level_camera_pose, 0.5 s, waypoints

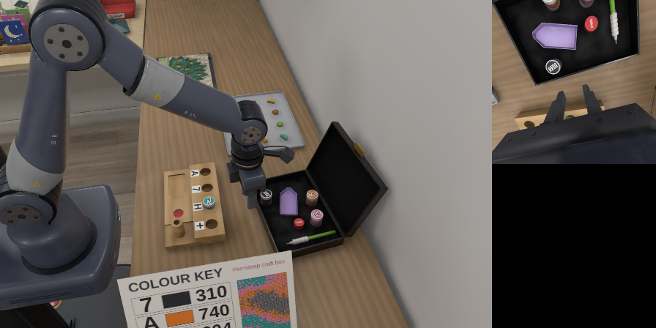R -8 684 579, 0 100 1, 27 1 -96, 35. Base. Camera 758, -2 70 71, 100 2 0
R498671395500600501527501404035 B500500500

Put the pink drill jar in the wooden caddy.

R539673388501600501528501404035
